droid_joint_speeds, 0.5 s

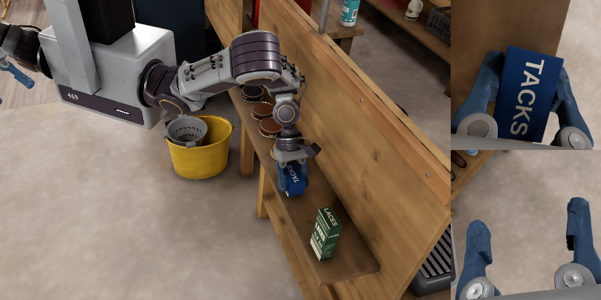R joints 145 58 87 134 41 -43 114, 244 -66 269, 7 69 -72, 99 1 11, 72. L joints 157 46 -122 133 -72 -1 115, 31 519 35, 39 32 -87, 64 -77 0, 39. Torso joints 674. Base. Camera 676 635 738, -66 -31 -68, -42 91 0

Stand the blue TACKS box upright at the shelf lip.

[0.00, 0.00, 0.00, 0.00, 0.00, 0.00, 0.00, 0.00, -0.13, -0.12, 0.09, -0.03, 0.08, -0.11, 0.18, 0.57, 0.000, 0.000, 0.000, 0.000]
